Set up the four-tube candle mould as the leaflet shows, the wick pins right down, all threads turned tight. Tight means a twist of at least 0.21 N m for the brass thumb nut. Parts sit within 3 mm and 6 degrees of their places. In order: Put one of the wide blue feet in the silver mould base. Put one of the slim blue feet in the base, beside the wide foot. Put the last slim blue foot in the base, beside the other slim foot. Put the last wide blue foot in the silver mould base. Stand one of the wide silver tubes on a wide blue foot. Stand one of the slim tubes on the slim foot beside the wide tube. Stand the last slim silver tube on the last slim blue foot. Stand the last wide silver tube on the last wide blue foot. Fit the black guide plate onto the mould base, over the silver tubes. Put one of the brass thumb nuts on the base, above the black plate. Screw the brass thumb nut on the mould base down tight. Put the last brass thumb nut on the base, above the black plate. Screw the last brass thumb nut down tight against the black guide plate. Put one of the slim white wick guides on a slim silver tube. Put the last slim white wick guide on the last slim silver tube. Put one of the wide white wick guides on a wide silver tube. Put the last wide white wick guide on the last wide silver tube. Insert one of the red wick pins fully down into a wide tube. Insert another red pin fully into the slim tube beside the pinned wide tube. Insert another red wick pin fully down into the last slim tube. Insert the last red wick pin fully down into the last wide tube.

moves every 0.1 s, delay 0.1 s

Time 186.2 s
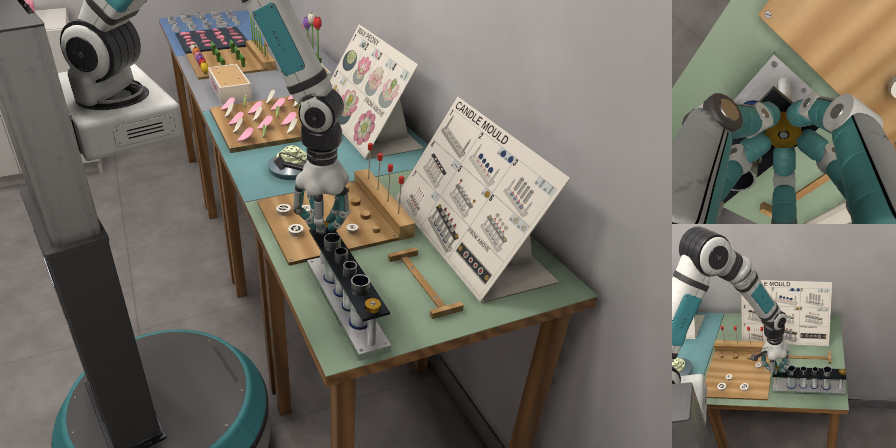C534 R494671503499600500600501506022t500481647i518493647m510515646r489516647l482496646e442523520

R499499500500553500500
R499499500500553500500
R499499501500553500500
R499499501500553500500
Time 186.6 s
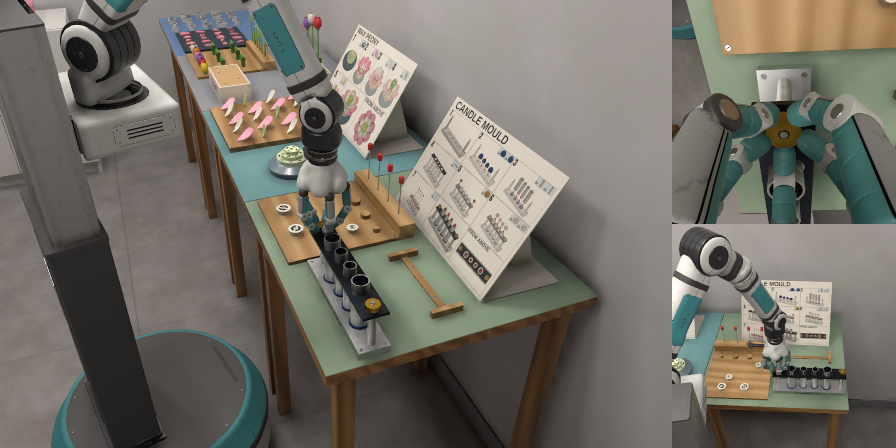C534 R494671503499600500575501434022t500481647i518493647m510515646r489516647l482496646e442523519

R499499500500552500500
R499499500499552500500
R499499501499553500500r509487492l512501494
R499499501500553499500
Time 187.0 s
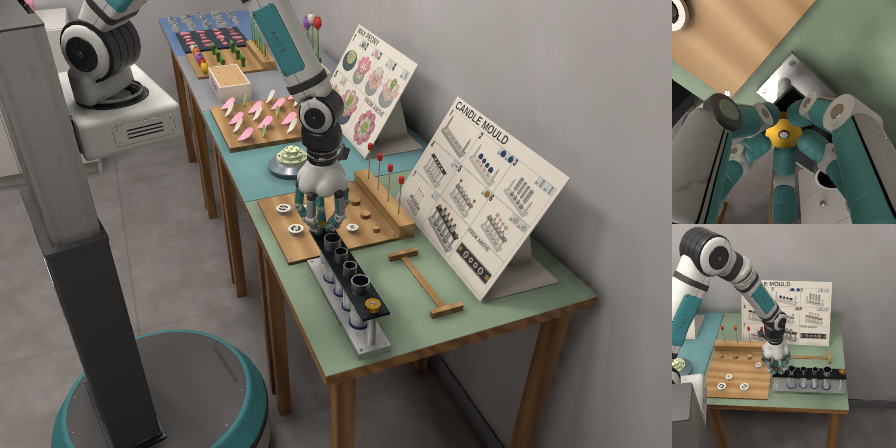C534 R494671503499600500506500400022t500481647i518493647m510515646r489516647l482496646e442523520

R499499500500553499500
R499499500500553500500
R499499501500552500500
R499498500500552500500
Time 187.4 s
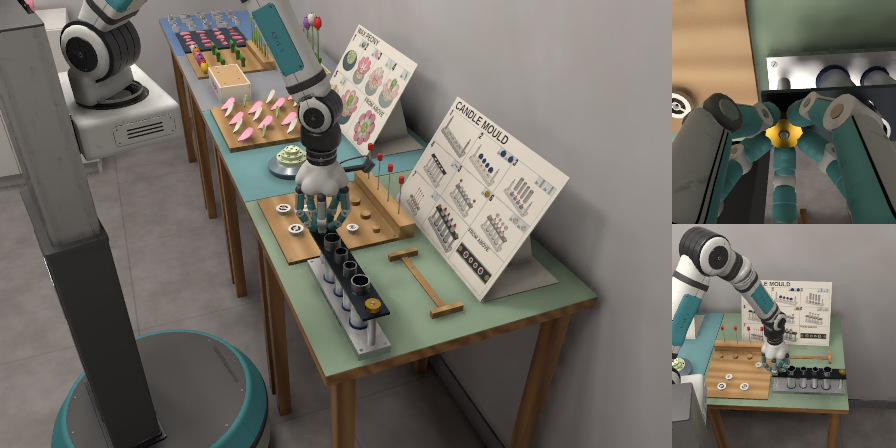C534 R494671503500600500433500426022t500481647i518493647m510515646r489516647l482496646e442523520

R499498500500553500500
R499499500500553500500
R499498500500539500500t499510495m493491495l511500495
R499498501500518500500
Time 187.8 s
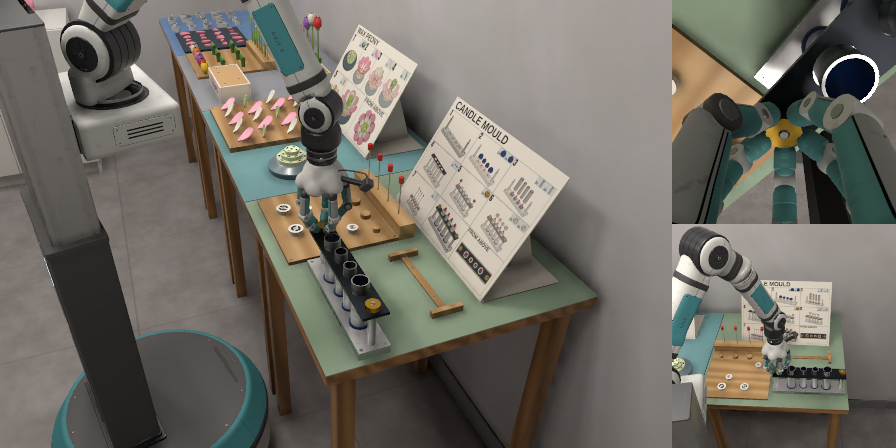C534 R494671503500600500400500495022t500481647i518493647m511515646r489516647l482496646e442523520

hold
hold
Rt499507496i491504495m495494496r506490494l508500496
R499497500t500502499i497501499m499498499r502497499l502500499
R499495500t500499500i501500500m500501500r500501500l499500500
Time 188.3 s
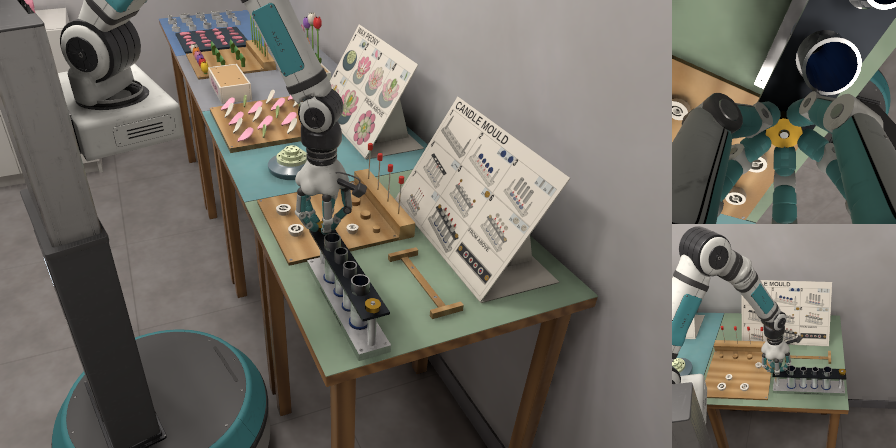C534 R494671503500600500401500511022t500481647i518493647m510516646r489516647l482496647e442523520

R499493500500496499500m501501500r500501500
R499493500500478499500r500501500l499500500
R499497500500458500500t500499500i501500500m501501500r499501500
R499499500500449500500t500497500i503499500m502502500r498502499l497498500
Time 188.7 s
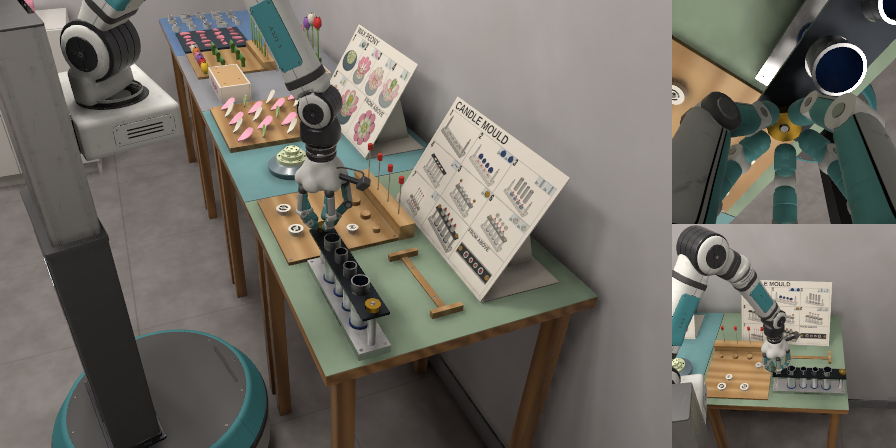C534 R494669503500600500401500488024t500480647i519493647m511517646r489517648l481496647e441521520

R499500500500447500500i503500500r498501499l498498500
R499499500500447500500
R499499500500447500500
R499499500500447500500
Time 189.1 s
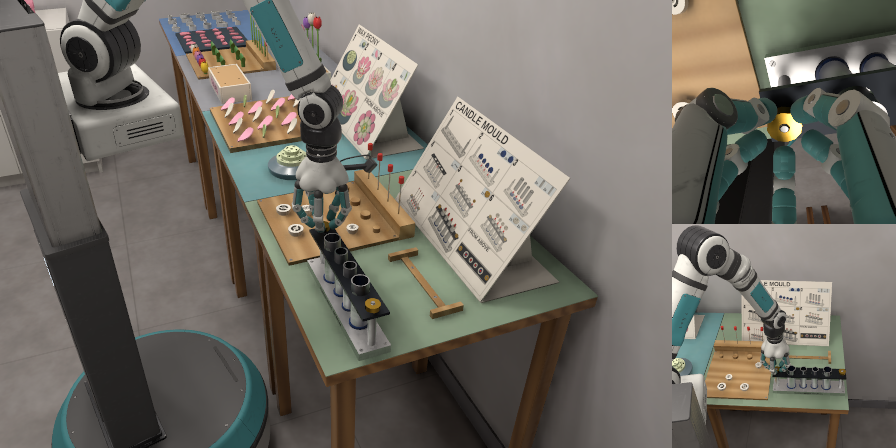C534 R494669503500600500438500421029t500477647i521493647m513518646r487518647l479494647e441522520

R499500500500446500500
R499499500500446500500
R499499500500447500500
R499499500500447500500
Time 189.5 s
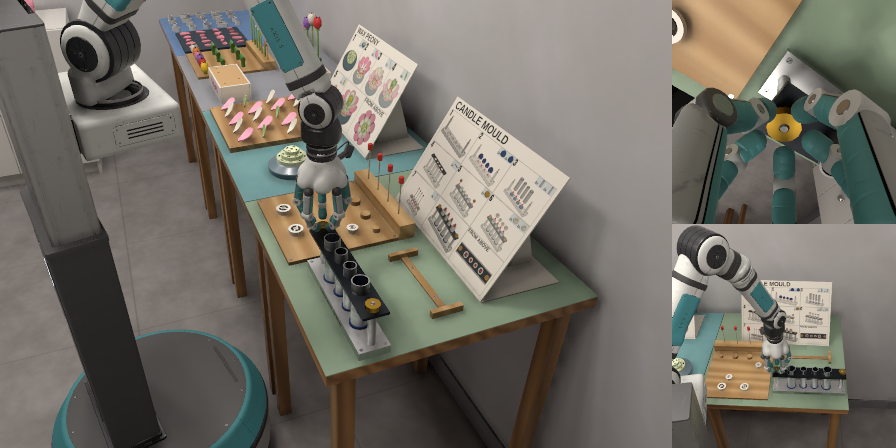C534 R494669503500600500514500401029t500477647i522493647m513519646r487518647l479494647e441522520

R499499500500447500500
R499499500500447500500
R499499500500447500500
R499499500500447500500
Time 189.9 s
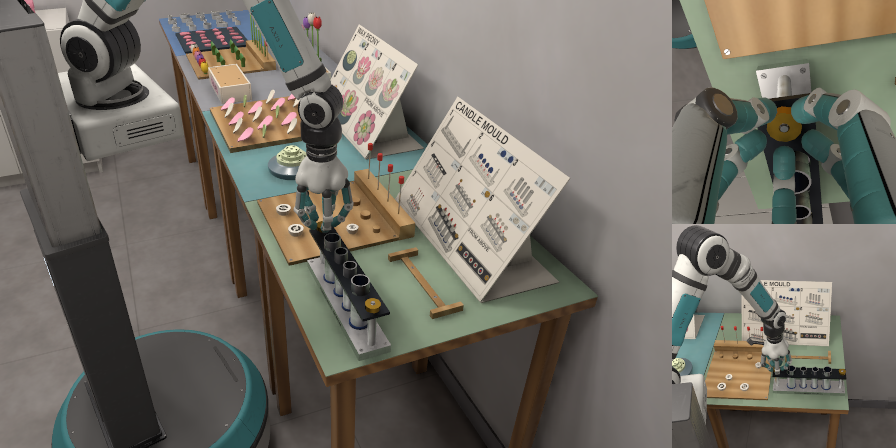C534 R494669503500600500581500441029t500477647i522493647m513519646r487518647l479494647e441522520

R499499500500447500500
R499500500500447500500
R499500500500447500500
R499499500500447500500
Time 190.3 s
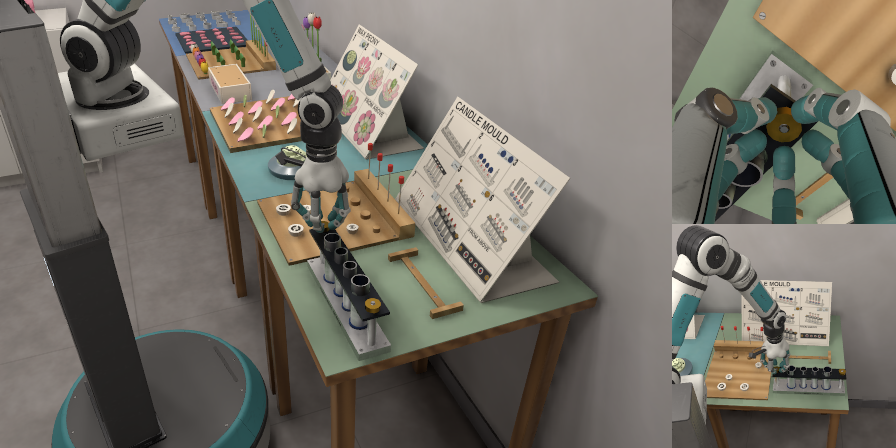C534 R494670503500600500599500516029t500477647i522493647m513519646r487518647l479494647e441522520

R499499500500447500500
R499499500500447500500
R499499500500447500500
R499499500500447500500
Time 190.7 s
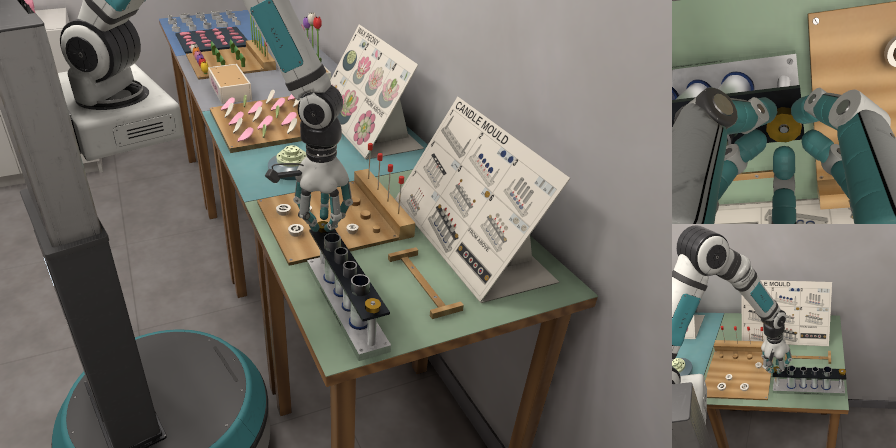C534 R494670503500600500557500582029t500477647i522493647m513519646r487518647l479494647e441522520

R499499501500447500500
R499499501500447500500
R499499500500446500500
R499499500500446499500
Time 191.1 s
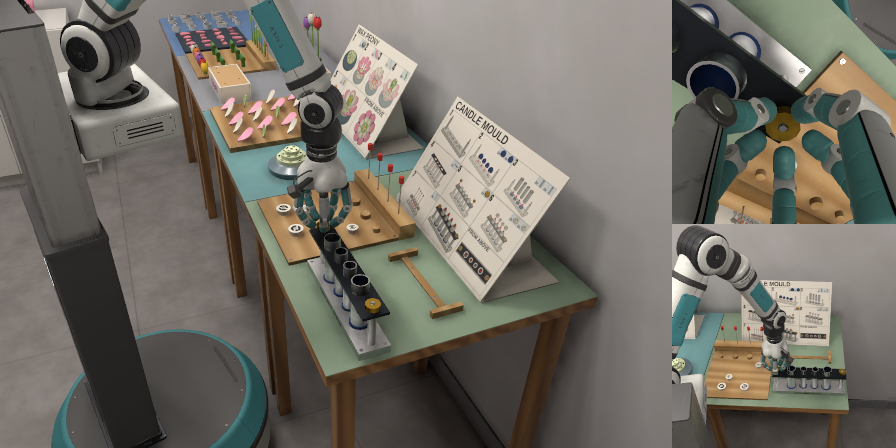C534 R494669503500600500481500598029t500477647i522493647m513519646r487518647l479494647e441522520

R499499500500447499500
R499499500500448500500
R499502500500461500500
R499506500500482500500
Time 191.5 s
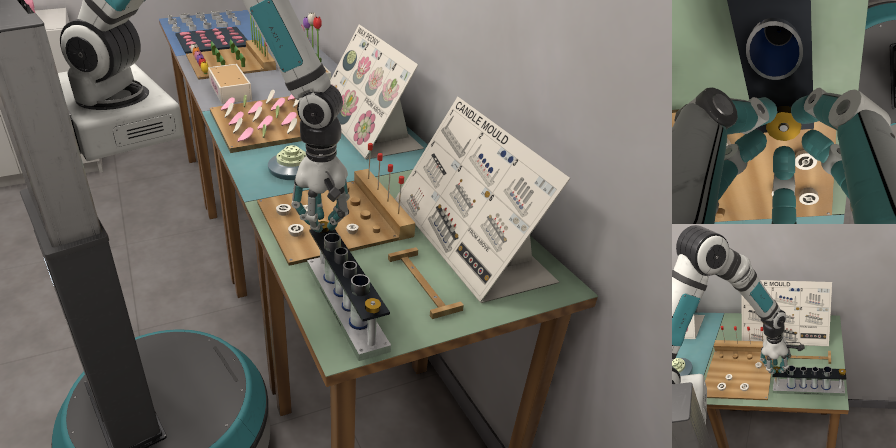C534 R494669503500600500418500557029t500477647i522493647m513519646r487518647l479494647e441522520

R499506500
hold
hold
Rt500502500i499500500l501500500
R499499500500503500500t500505500i496501500m498497500r502497500l504501500
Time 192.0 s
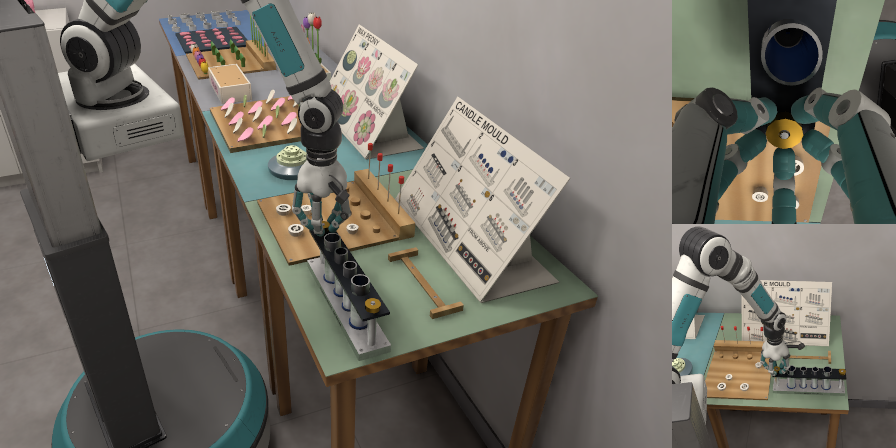C534 R494672503500600500414500550029t500477647i522493647m513519646r487518647l479494647e442523520

R499499500500509500500t500506500i494502500m498496500r503496500l505501500
R499499500500526500500m498496500r503496500l505501500
R498499500500543500500t500500499i499500499m501500500r503495500
R498500500500551500500t500505497i495502497m497496498r502496498l505501498
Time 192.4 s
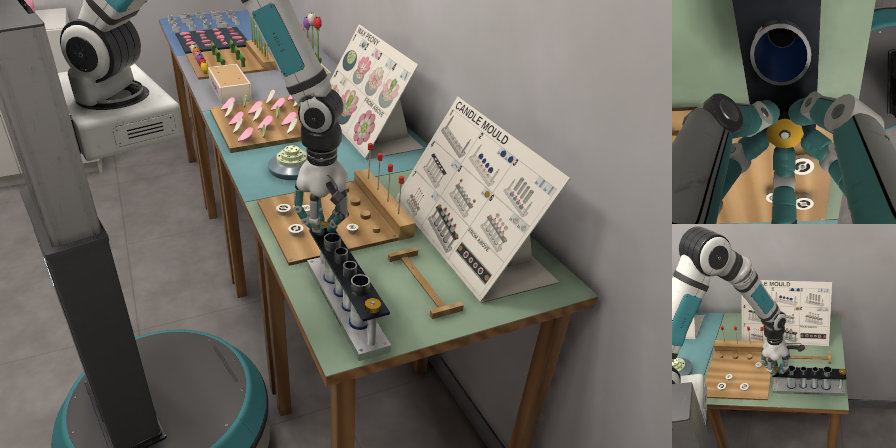C534 R494671503500600500425500566024t500480648i519494648m513517647r488516647l481494647e442523520

R498500500500552500500t500509495i490504494m494492495r505493495l509503495
R498499500500553500500t500513494i486505492m491489493r507490492l513504492
R498499500500553500500
R498499501500553500500t500511495m493490494
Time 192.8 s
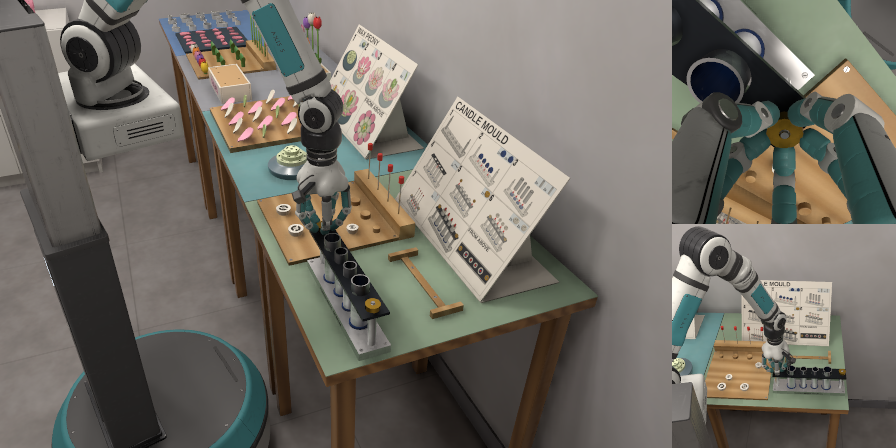C534 R494672503500600500492500600022t500481647i518494647m512516647r489515647l483494647e442523520

R498498501500553500500i487504494m494489494
R499498501500552500500
R499498501500552500500
R499498501500553500500
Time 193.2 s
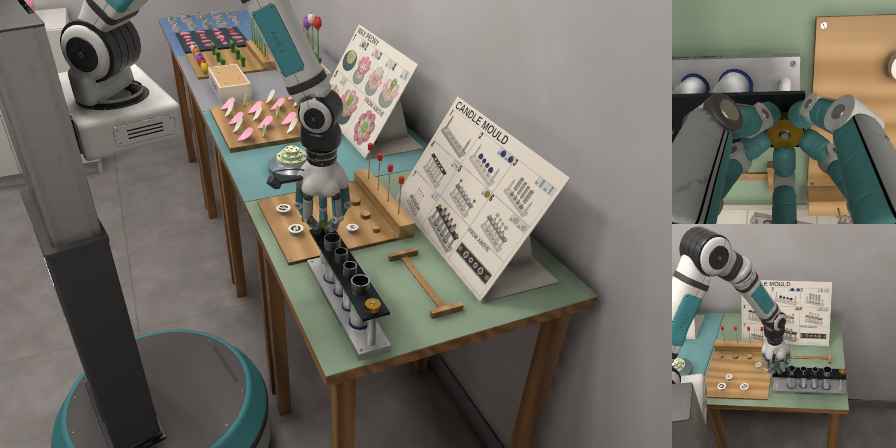C534 R494672503500600500565500576022t500481647i518494647m511516646r489515646l483495646e442523520

R499498501500553500500
R499498501500553500500
R499498501500553500500
R499498501500553500500
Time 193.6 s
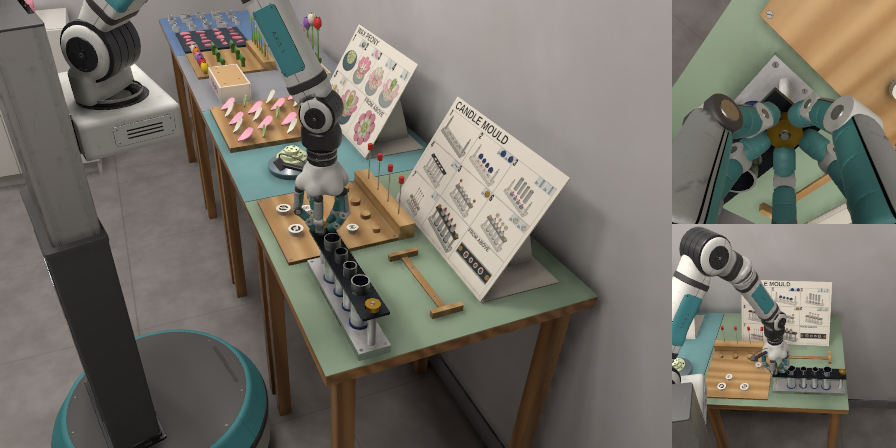C534 R494672503499600500600501507022t500482647i518494647m511516646r489516646l483495647e442523520

R499498501500552499500
R500498501500552499500
R500498500500553500500
R500498500500553500500
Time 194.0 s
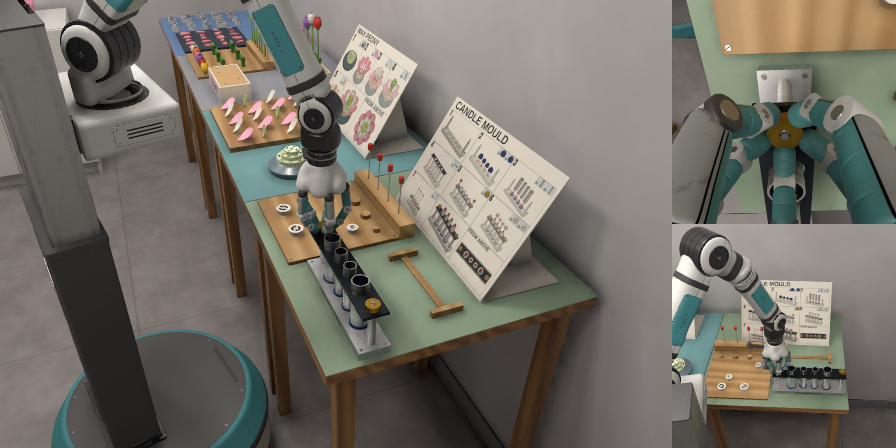C534 R494672503500600500575500434022t500482647i518494647m511517646r489516646l483495646e442523519

R500498500500553500500
R500498500500553500500
R499498500500553500500
R499498500499552500500i487504493m494488494r506489494l512504494
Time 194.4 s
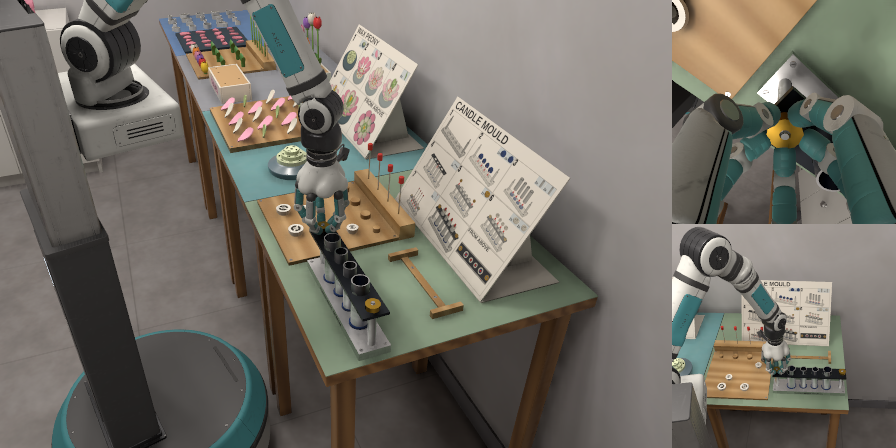C534 R494672503500600501506501400022t500482647i518494647m511516646r489516646l483495646e442523519

R499498500499552500500
R499498500500553500500
R499498500500553500500
R499498500500553500500
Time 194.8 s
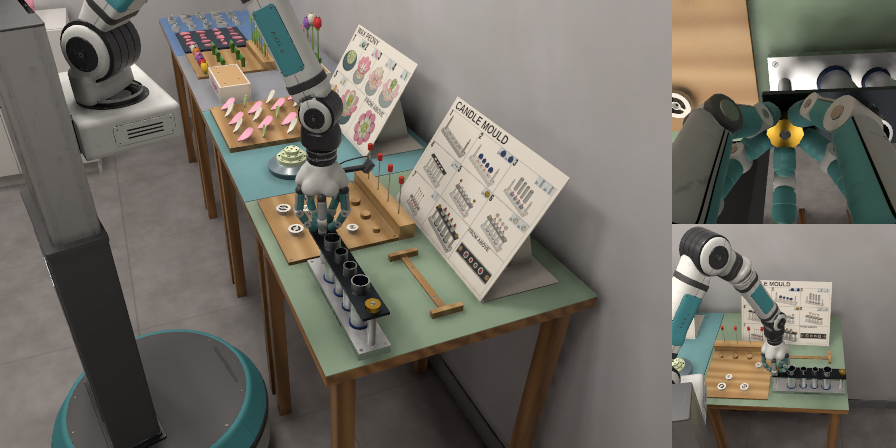C534 R494672503500600500433500426022t500482647i518494647m512516647r489516646l483495647e442523519

R499498500500553500500
R499498500500553500500
R499498500500539500500
R498498500500518500500
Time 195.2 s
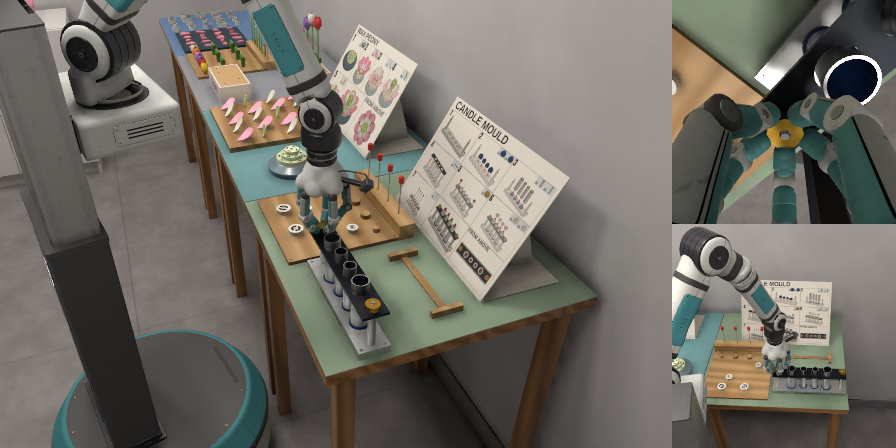C534 R494672503500600500400500495022t500482647i518494647m512516647r489516646l483495647e442523519

hold
hold
Rt500507496i491503495m496491495r504493496l508503495
R498497500t500502499i497501499m499497499r501498499l502501499
R499494500t500499500i501500500m500501500r500501500l499500500
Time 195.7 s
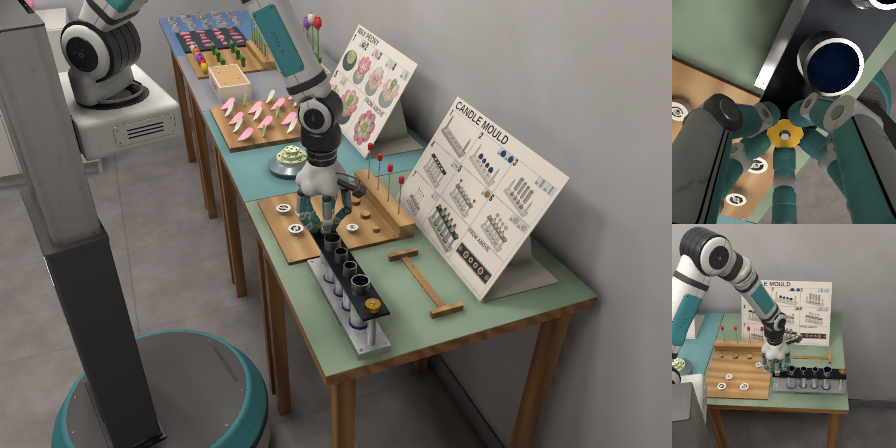C534 R494672503500600500401500511023t500481647i518494647m512516647r489515646l482495647e442523519

R499492500500496500500m500501500
R499493500500478500500m500501500r499501500l499500500
R498497500500459500500t500499500i501499500m501501500
R499499500500450499500t500497500i503499500m502502500r498502500l497499500
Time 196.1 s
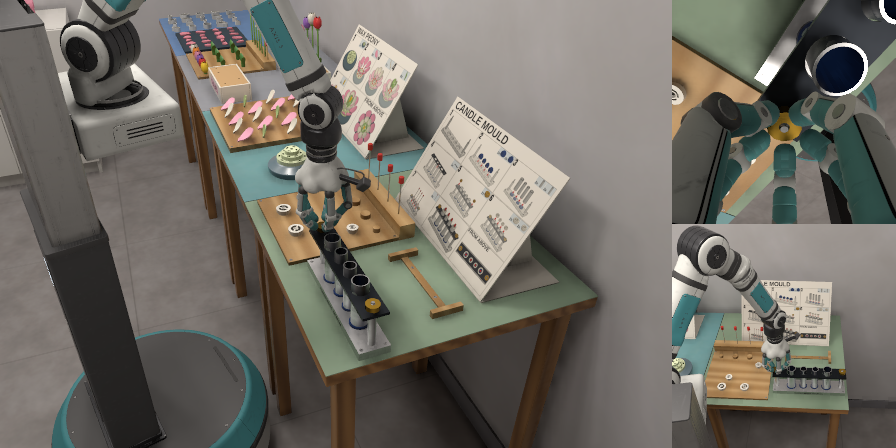C534 R494670503500600500401500489025t500480647i519494647m512517647r489517646l481494647e441522520

R499500500500449499500m501501500
R499500500500449500500t500498499
R499499500500448500500
R500499500500448500500
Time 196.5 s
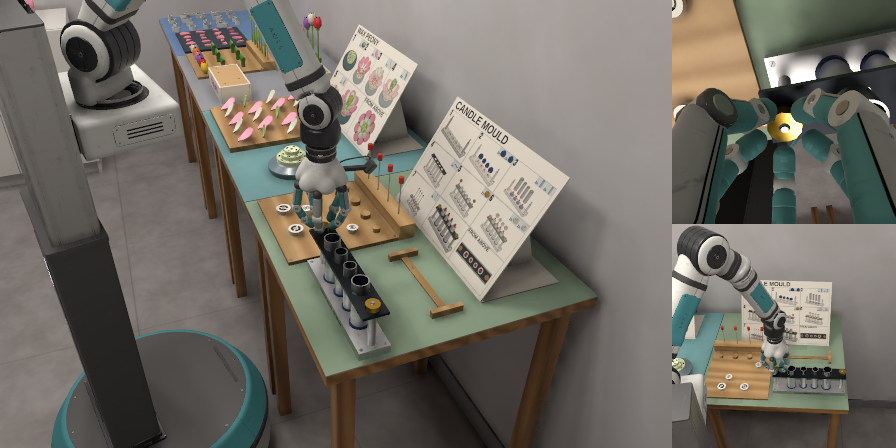C534 R494670503500600500436500423029t500477647i521493647m513519647r487518646l479494647e441522520

R499499500500448500500
R499499500500448500500
R499499500500449500500
R499499500500449500500
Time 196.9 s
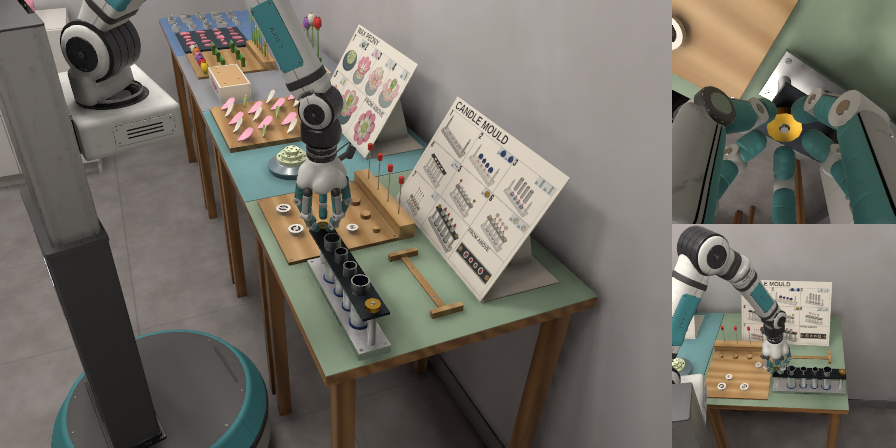C534 R494670503500600500509500400029t500477646i522493647m513519647r487518646l479494647e441522520

R499499500500448500500
R499499500500448500500
R499499500500448500500
R499499500500448500500
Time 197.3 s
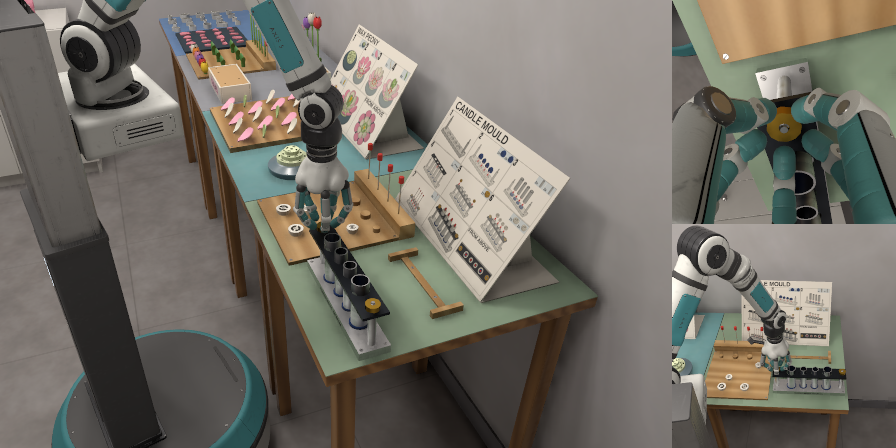C534 R494670503500600500576500435029t500477646i522493647m513519647r487518646l479494647e441522520

R499499500500449500500
R499500500500449500500
R499500500500448500500
R499499500500448500500
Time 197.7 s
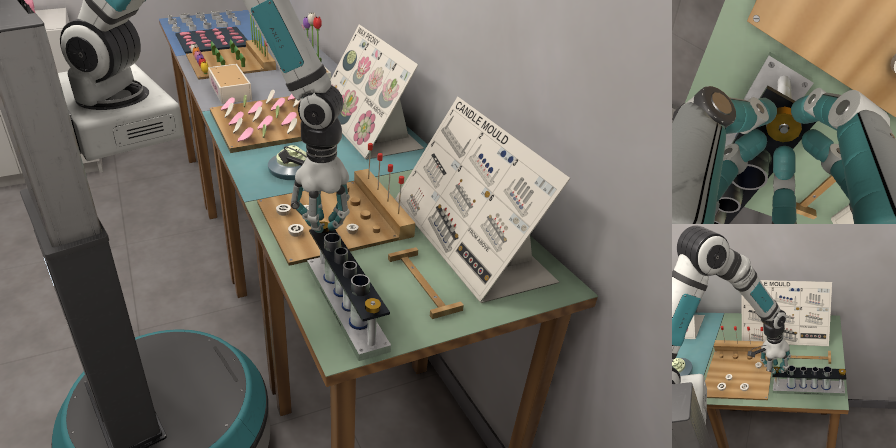C534 R494670503500600500600500507029t500477646i522493647m513519647r487518646l479494647e441522520

R499499500500448500500
R499499500500448500500
R499499500500449500500
R499499500500449500500
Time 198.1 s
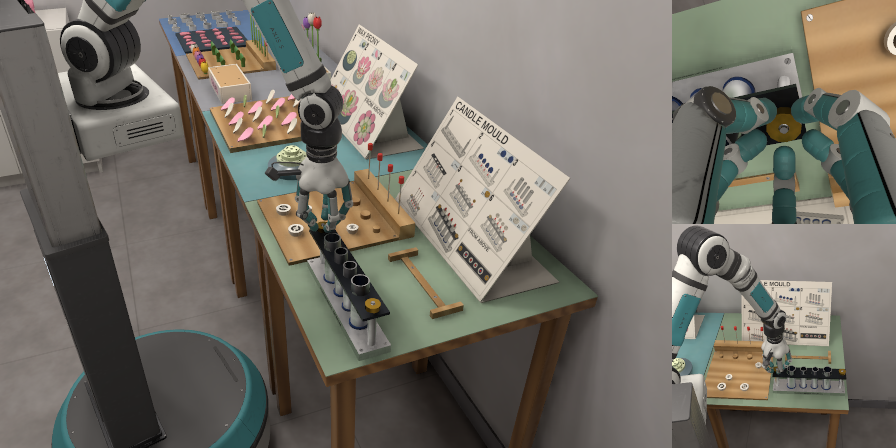C534 R494670503500600500566500575029t500477646i522493647m513519647r487518646l479494647e441522520

R499499500500448500500
R499499500500448500500
R499499500500448500500
R499499500500448500500
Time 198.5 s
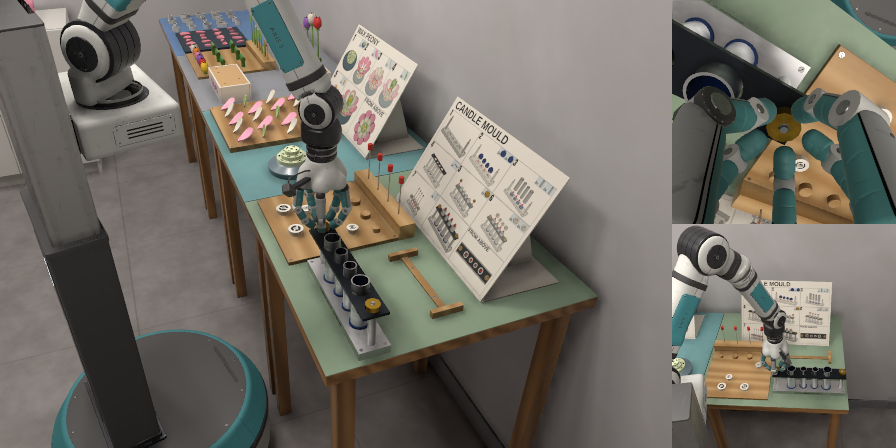C534 R494670503500600500495500600029t500477646i522493647m513519647r487518646l479494647e441522520

R499499500500449499500
R499499500500449499500
R499502500500462500500
R499505501500482500500
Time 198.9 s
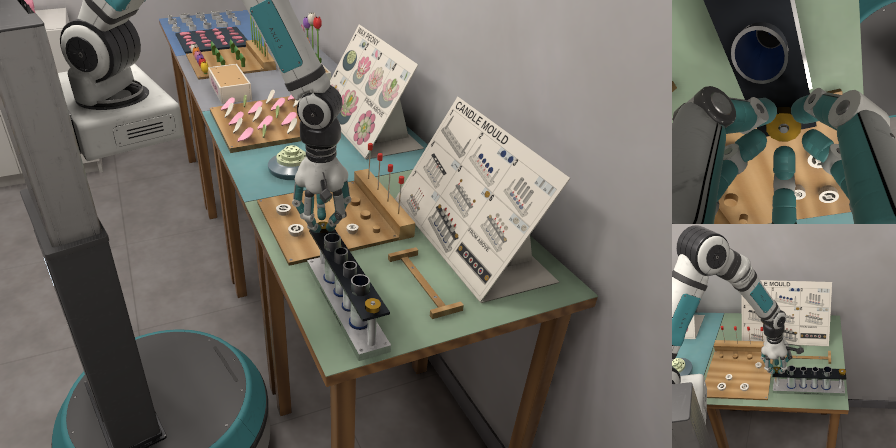C534 R494670503500600500428500569029t500477646i522493647m513519647r487518646l479494647e441522520

R499505501
R499502500
hold
hold
R499499500500501500500i498500499m500499499l501500499
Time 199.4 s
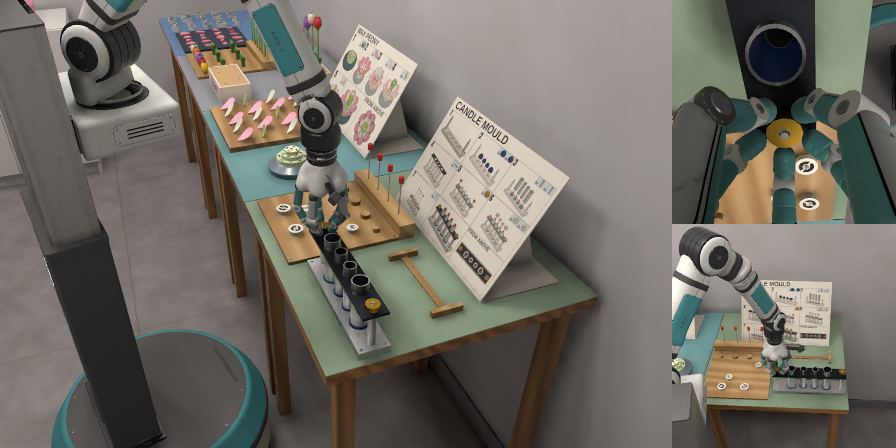C534 R494672503500600500422500563029t500477646i522493647m513519647r487518646l479494647e442523520

R499499500500503500500t500504500i495502499m498496499r502497500l505501499
R499499500500509500500t500505500i494502500m497495500r502496500l505501500
R499500500500526500500i495502500m497496500r503496500
R499500500500542500500t500501500i500500499m500501500r503496500l499499500
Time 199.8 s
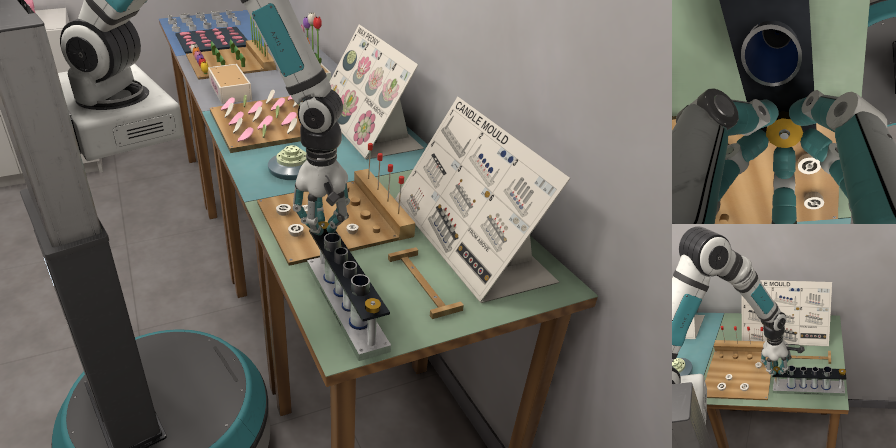C534 R494672503500600500427500568025t500480647i519494647m513517647r488517647l481494647e442523520

R499500501500550500500t500505498i492503496m495494496r504494497l508502496
R499500501500552500500t500510494i485505491m490487491r508488491l516505491
R499500500500552500500t500516491i478508486m486482486r512483486l522507486
R499499500500552500500m486483487r511483487l521507487
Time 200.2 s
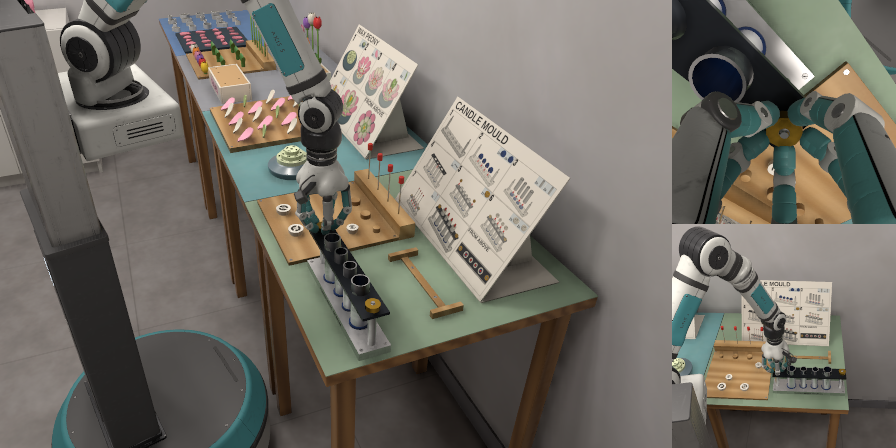C534 R494672503500600500487500599022t500481647i518493647m512515647r490515647l482494647e442523520

R499499500500552500500t500514492i479507487r511484489l520507488
R499498500500551500500m486484488
R499498500500551500500l519508488
R499499500500552500500
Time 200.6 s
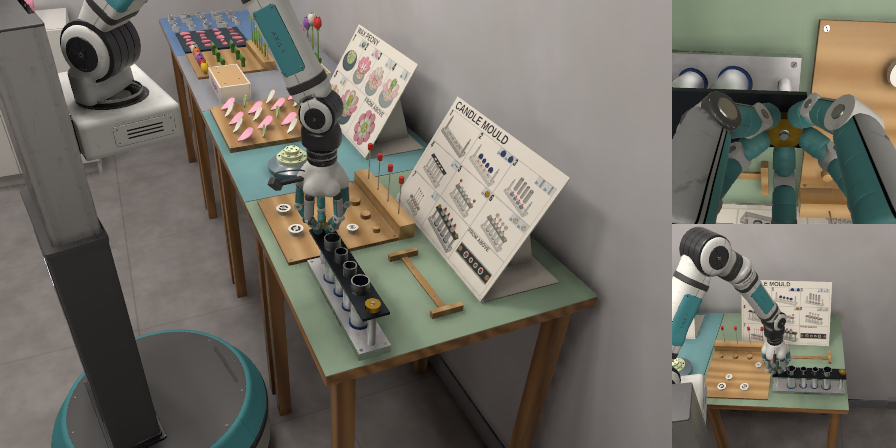C534 R494672503500600500560500580021t500482646i517494646m512515646r490515646l483494646e442523520

R499498501500552499500
R499498501500552499500
R499498500500552500500
R499498500500552500500
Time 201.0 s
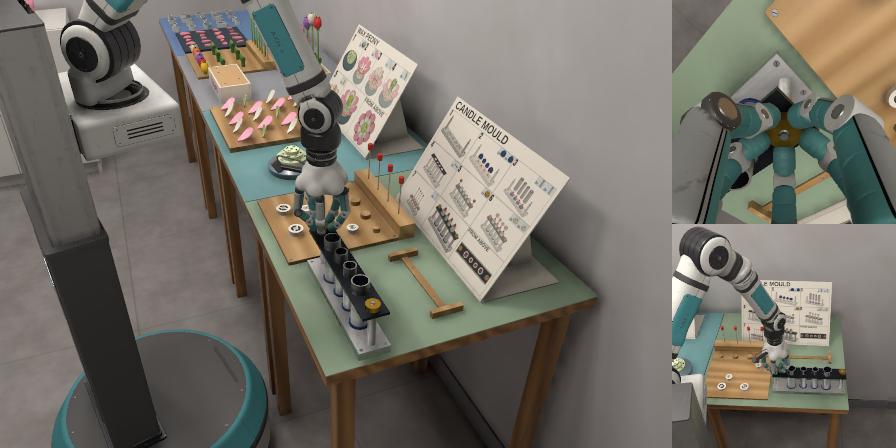C534 R494672503500600500599500515021t500482646i517494646m512515646r489515646l482494646e442523520

R499498500500552500500
R499498500500552500500
R499498500500552500500
R499498500500552499500
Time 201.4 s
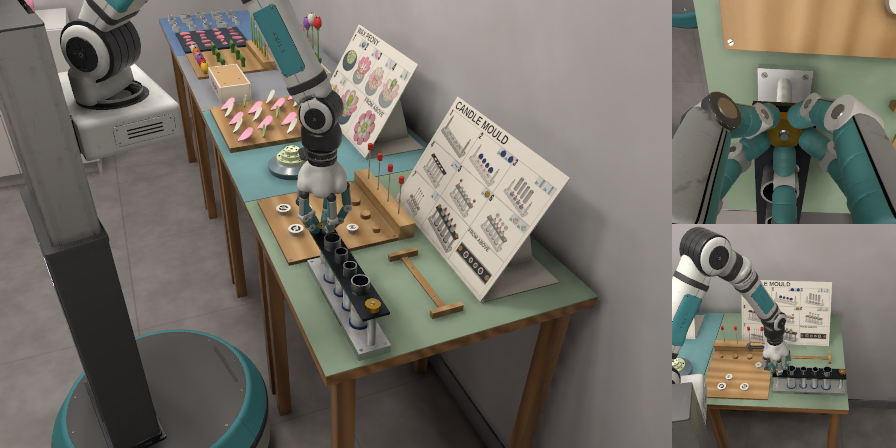C534 R494672503499600500581500441021t500482646i517494646m512515646r490515646l483494646e443523520

R499498500500552499500i480506488m485485488r511483488
R499498500500552500500
R500498500500548500500i480508488m483486488r509481488l520504488
R499498500500530500500i482512488m482487488r506480488l521500488
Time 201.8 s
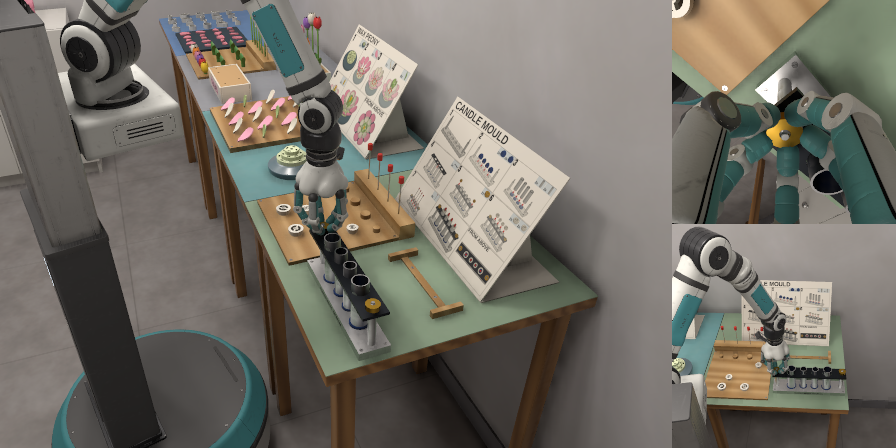C534 R494672503500600500517500401022t500481646i516491646m514513646r493517646l482498646e442523519

R498498500500512499500i485515489m481490489r503478488l522496488
Ri487517489r502477488l523494488
Ri487518489m480491489r501476488l523493488
R498498500500504500500i487519489m479492489r500476488l523492488
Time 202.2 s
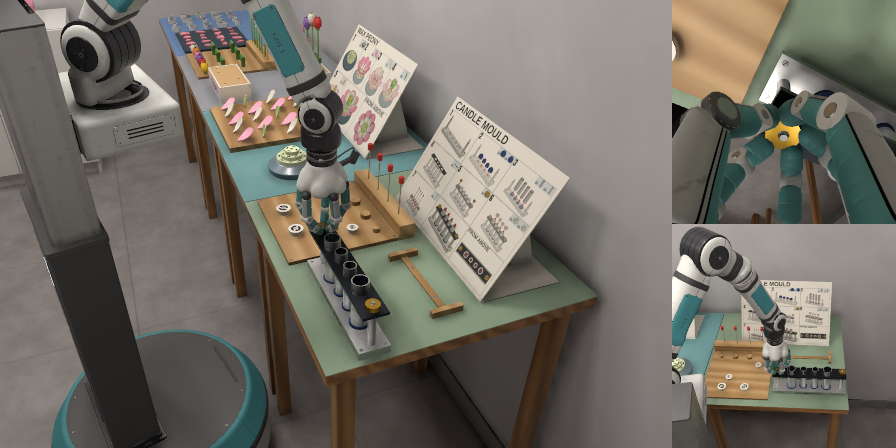C534 R494672503500600500490500401020t500482646i513489645m514511645r495518645l481500646e442523519

R499498500500522500500
R498498500500540500500i487521489r500475488l524491488
R498498500500532500500
R498498501500514500500r499474487l524490487
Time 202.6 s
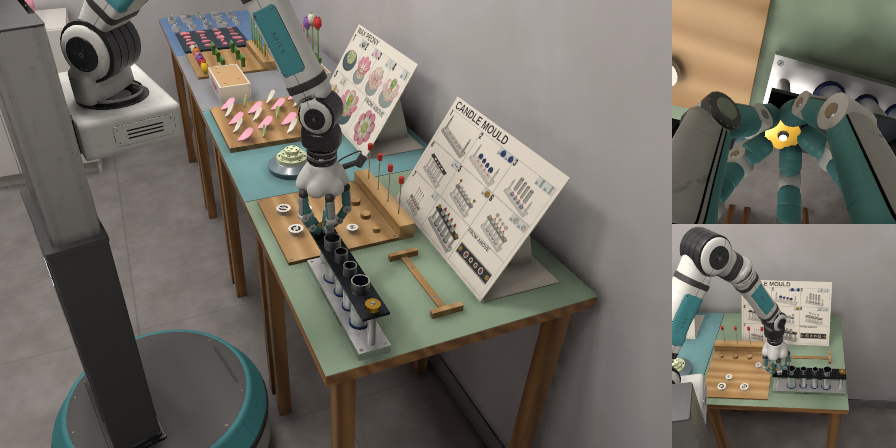C534 R494672503500600500461500408020t500482646i514489646m512513646r494518646l481499646e442523519

hold
Rt501514492i487522488m480491489l525490487
Rt500512494i488517490m485491491r500479490l520494490
Rt500504498i495505497m494497497r501493497l508498497
R499497500t500499500i501500500m500501500r499500500l500501500
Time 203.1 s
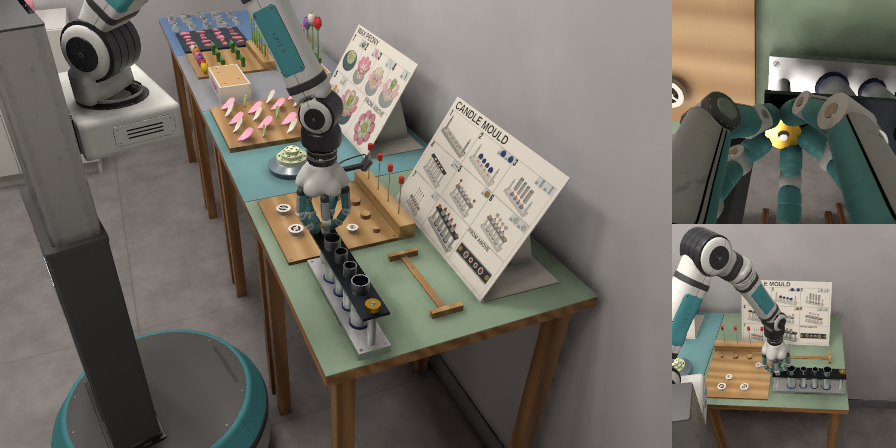C534 R494672503500600500451500413020t500482646i514489646m512513646r494518646l482497646e442523519

R499496500r499500500l499500500
R499495500t500499500i501501500m499501500r498500500
R498489500i501501499m500501499l500499499
R499483501t500498500i502500500m501502500r498501500l498499500
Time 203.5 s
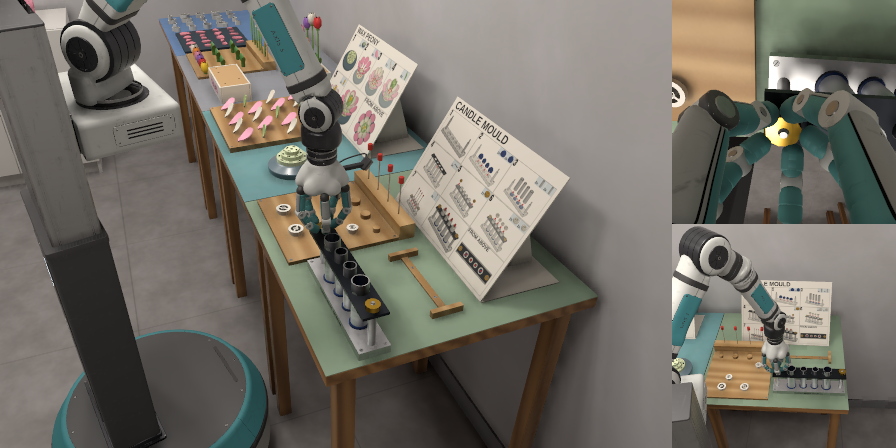C534 R494671503500600500450500413024t500480646i516488646m513514646r494520646l480498647e442522520

R501482504t500496500i507500500m502504500r495503500l496497500
R504485509t500495501i507502501m502505501r494502501l496496501
R509495518500498500500i506503501r494501501
R514505527500497500500t500498500m500503500l498497500
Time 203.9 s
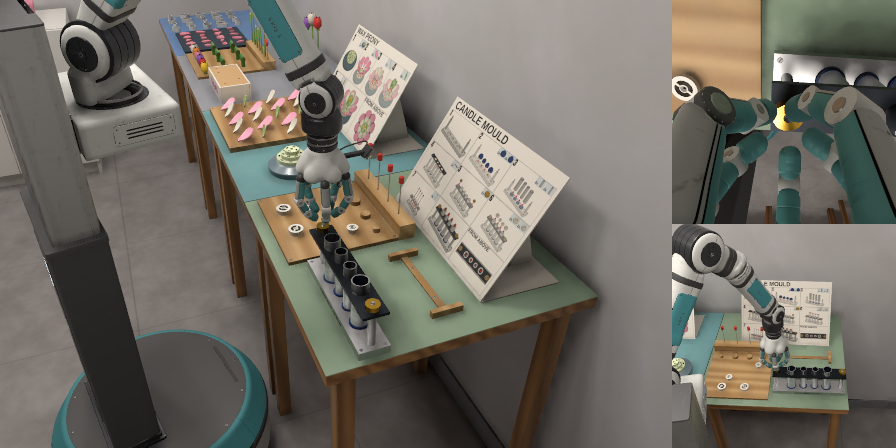C534 R495664505500600500450500413030t500477646i520489646m515517646r490521646l477495646e438519522

R517517535500497500500i502501500m500502500r497500500
R519524539501496500500i501501500
R519530538501496500500
R518533536500496499500
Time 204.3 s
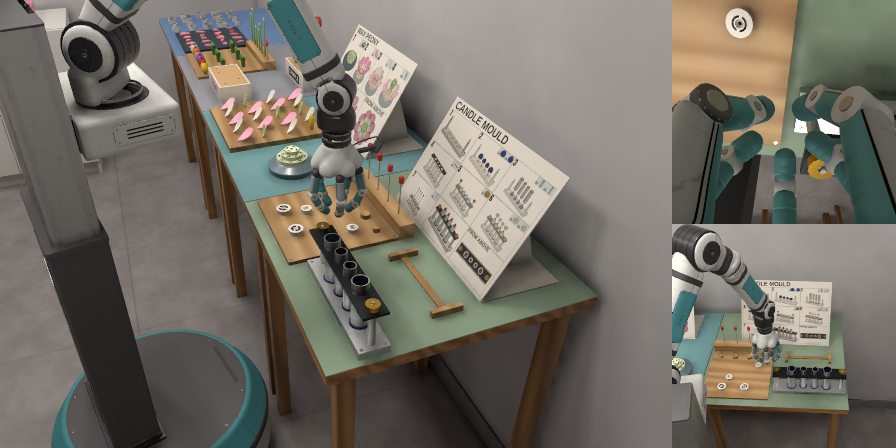C534 R502671519500600500455500411034t500475646i523492646m515520646r486521646l476492646e446524528

R514534530500496499500
R511533524500497499500
R507527515
R503519508
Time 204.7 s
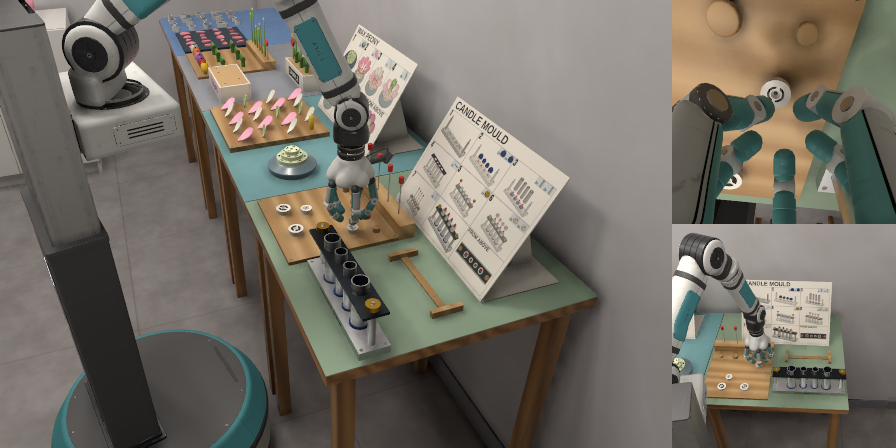C534 R510686532500600500459499409035t500475646i524492647m515520646r485521646l475492646e457536535

R500510502
hold
hold
hold
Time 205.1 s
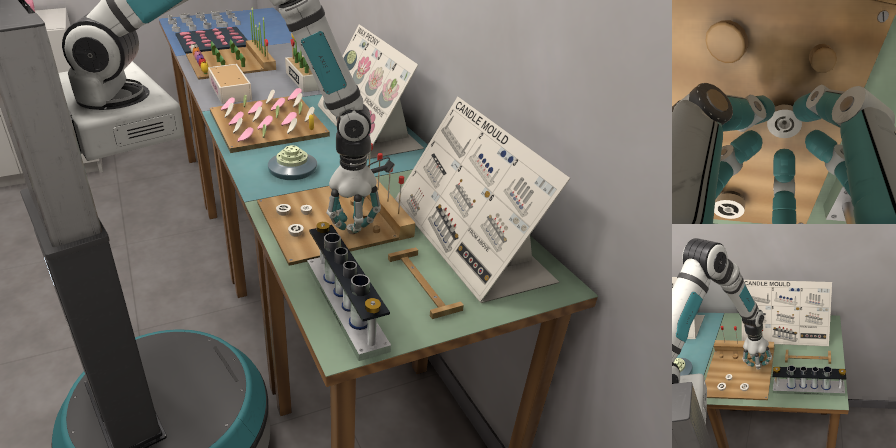C534 R511691534500600500460500409035t500475646i524492647m515520646r485521646l475492646e460540536

R499504500t500501500i499500500m499500500r500499500l501500500
R499509500t500504500i496502500m497497500r502496500l504501500
R499509500i495502500
R499506500t500504500m498496500r503496500l504501500
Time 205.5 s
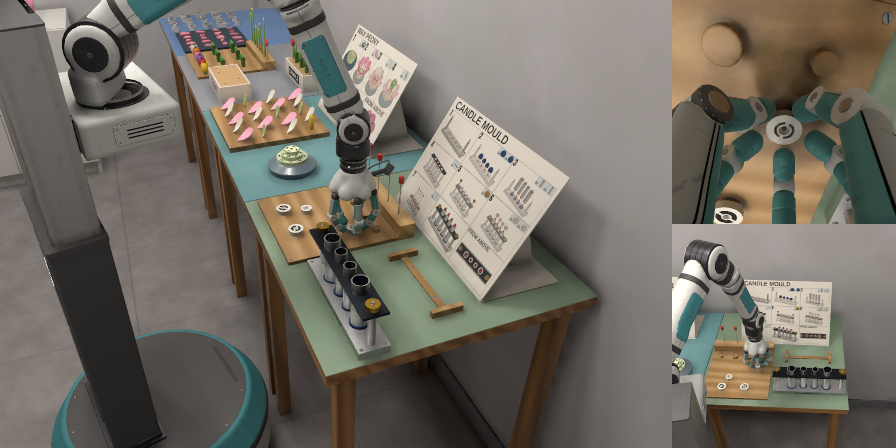C534 R511694534500600500460500409031t500477646i522493647m514519646r486519646l477493646e461542536

R499503500t500504500i495501500m498496500r503496500l504501500
Rt500504500i495501500m498496500r503496500l504501500
Rt500499500i497501500m499500500r501500500l502501500
Rt500502498i495502497m497497497r503496497l504502497
Rt500506496i491503494m494493495r506492494l509503495
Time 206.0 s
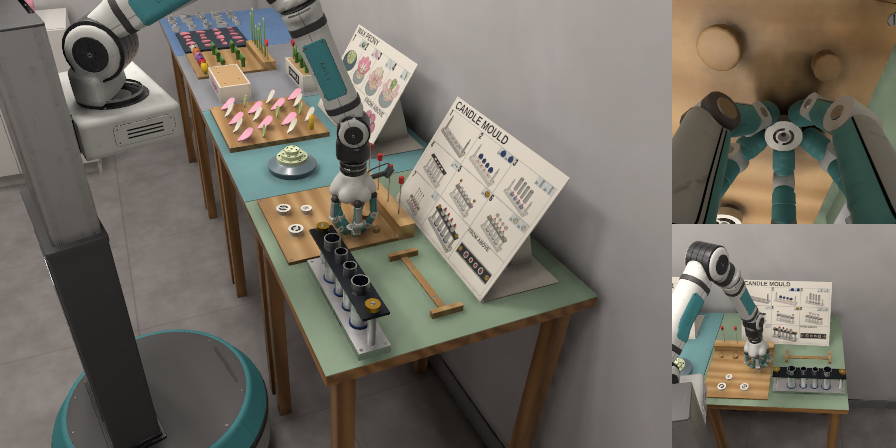C534 R511695534500600500460500409024t500480647i518494648m512516647r488516647l480493647e462543536

R499498500t500508496i490503493m494491494r506491494l510503494
R499491499i490503494m494492495l509503495
R499483498501498500500l509504495
R499473492501490500500m494493496r506492495
